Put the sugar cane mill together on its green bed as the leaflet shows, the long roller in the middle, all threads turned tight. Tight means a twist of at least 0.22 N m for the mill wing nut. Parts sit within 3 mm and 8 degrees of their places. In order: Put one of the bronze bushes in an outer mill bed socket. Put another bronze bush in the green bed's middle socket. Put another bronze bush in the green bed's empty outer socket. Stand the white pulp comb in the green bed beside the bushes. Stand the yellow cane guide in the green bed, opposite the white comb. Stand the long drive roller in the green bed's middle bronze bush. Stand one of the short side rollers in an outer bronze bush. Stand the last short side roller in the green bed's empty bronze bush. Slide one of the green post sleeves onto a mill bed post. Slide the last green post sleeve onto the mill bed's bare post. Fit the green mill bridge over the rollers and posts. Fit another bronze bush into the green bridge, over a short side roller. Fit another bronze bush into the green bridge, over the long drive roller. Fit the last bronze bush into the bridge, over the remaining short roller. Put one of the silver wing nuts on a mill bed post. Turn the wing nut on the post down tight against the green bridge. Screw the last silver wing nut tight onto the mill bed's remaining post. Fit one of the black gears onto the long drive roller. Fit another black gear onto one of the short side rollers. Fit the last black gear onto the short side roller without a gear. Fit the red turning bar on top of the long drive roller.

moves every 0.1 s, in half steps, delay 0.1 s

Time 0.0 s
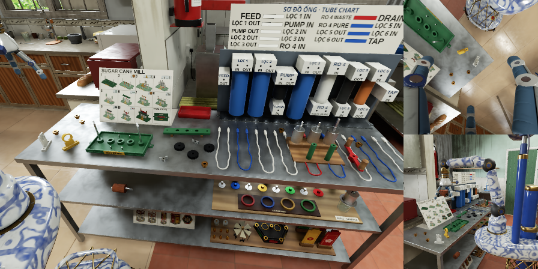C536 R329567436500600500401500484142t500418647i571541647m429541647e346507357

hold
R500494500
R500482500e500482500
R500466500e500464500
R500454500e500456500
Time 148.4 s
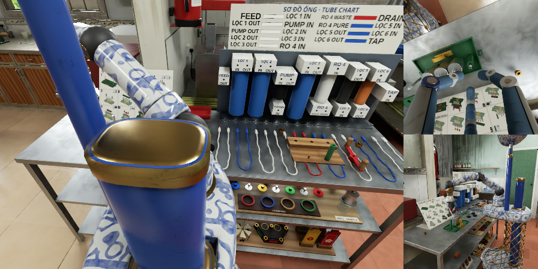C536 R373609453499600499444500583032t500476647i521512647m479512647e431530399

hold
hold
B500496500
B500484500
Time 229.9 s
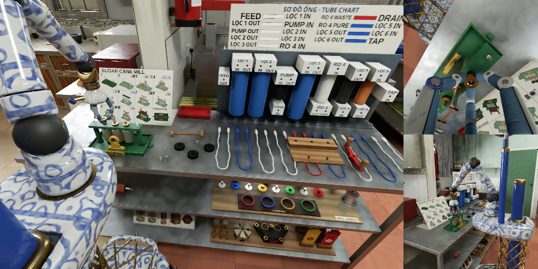C536 R386622451500600500493500600022t500482646i517510646m483509646e381500395

R500514500
R501508499
R500508500
hold
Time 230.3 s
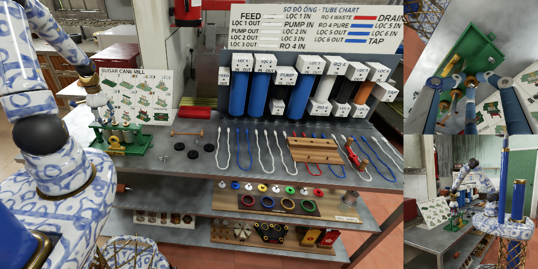C536 R386625451500600500493500600022t500482646i517510646m483509646e381501398

hold
hold
R500500500499500501500t500505498i493496497m507496497
Rt500499500i499500500m501500500
R500500500500500500500i501500500m499500500
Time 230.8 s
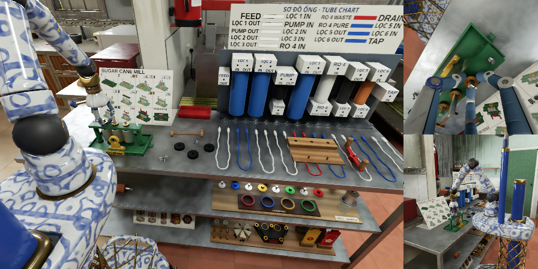C536 R386625451500600500493500600023t500481646i517510646m483509646e381501398

Rt500499500i501501500m499501500
Rt500498500i502501500m498501500
Rt500497500i502502500m498501500
Rt500494500i505503500m495503500
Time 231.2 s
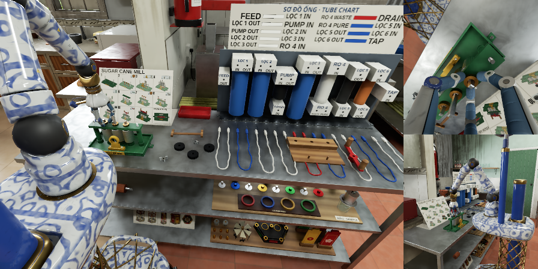C536 R386625451500600500493500600027t500479646i519511646m481510646e381501398

Rt500494500i506503500m494504500
Rt500497500i506503500
Ri505502500m496503500
hold
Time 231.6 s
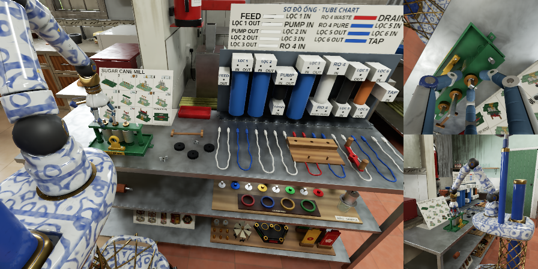C536 R386625451500600500493500600039t500473647i524514646m476514646e381501398

hold
hold
R501496499i500500501
R501490499i499500501m501500501
R500472500i497499500m502499500
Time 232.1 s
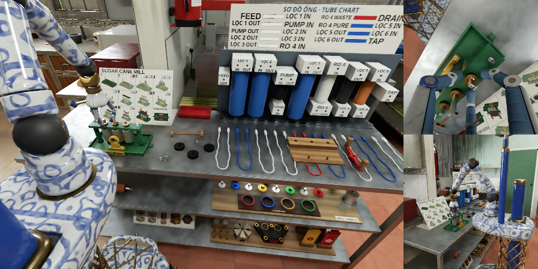C536 R386625451500600500493500600042t500474647i526515647m474515646e381501398

R500456500t500501500i498499500m501499500
R507440496t500499500i498499500m502499500
R518434493t500499500m501499500
R548444480500498500500
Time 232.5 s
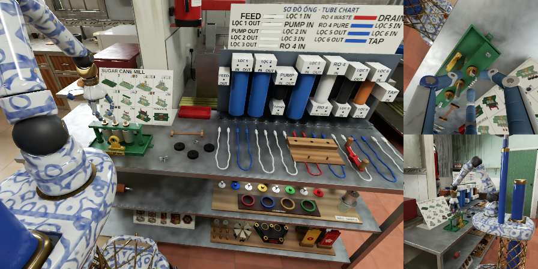C536 R387614451500600500493500600039t500473647i524514647m476514647e383498392

R580462467500494500500
R604480457499492499500
R614492453499492499500
R617498450499492499500
